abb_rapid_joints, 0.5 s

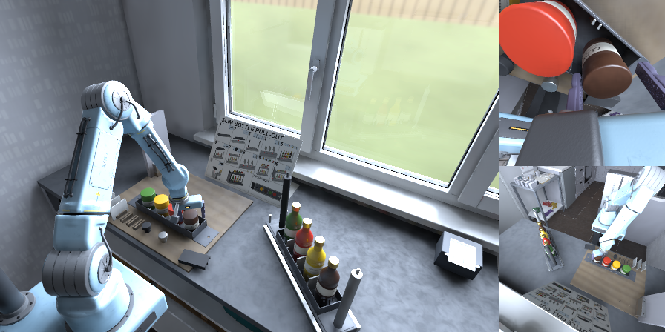R joints -32 44 -26 127 50 24 -93, 450 84 80, 0 0 -100, 71 -70 0, 71. Torso joints 587. Base. Camera -80 -539 886, 69 43 -58, 54 -84 1
MoveAbsJ [-32.4,43.9,-25.6,127.0,49.9,24.5,-92.5], vmax, fine, tool0;
g_MoveTo 71.1;
Set_torso [587.0];
Set_base [0.0,0.0,0.0];

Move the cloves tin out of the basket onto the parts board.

MoveAbsJ [-32.4,43.9,-25.6,127.0,49.8,24.5,-92.5], vmax, fine, tool0;
g_MoveTo 53.1;
